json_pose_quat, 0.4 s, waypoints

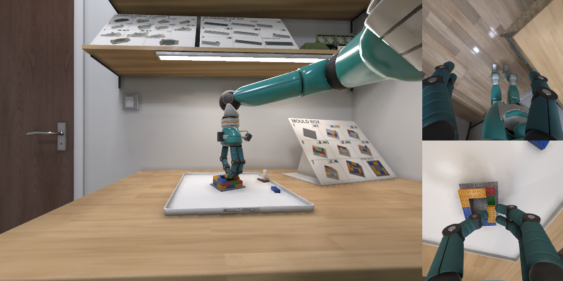R 435 -443 58, -1 0 -100, -94 35 1, 12, tips 0 -16 145, 12 13 146, -12 13 146. L 470 156 219, 0 0 -100, 0 -100 0, 126, tips 0 75 145, 12 -74 147, -12 -74 147. Base. Head -46 0. Camera 158 -65 162, 70 -72 0, -72 -70 0
{"right": {"position": [0.435, -0.443, 0.058], "rotation": [0.005, 0.571, -0.821, -0.005], "gripper": 0.012, "thumb": [0.000, -0.016, 0.145], "index": [0.012, 0.013, 0.146], "middle": [-0.012, 0.013, 0.146]}, "left": {"position": [0.470, 0.156, 0.219], "rotation": [0.000, 1.000, 0.000, 0.000], "gripper": 0.126, "thumb": [0.000, 0.075, 0.145], "index": [0.012, -0.074, 0.147], "middle": [-0.012, -0.074, 0.147]}, "base": [0.000, 0.000, 0.000], "head": [-0.800, -0.001]}

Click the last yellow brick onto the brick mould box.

{"right": {"position": [0.435, -0.442, 0.057], "rotation": [0.005, 0.573, -0.820, -0.003], "gripper": 0.000, "thumb": [0.000, -0.010, 0.143], "index": [0.012, 0.008, 0.145], "middle": [-0.012, 0.009, 0.145]}, "head": [-0.798, -0.001]}
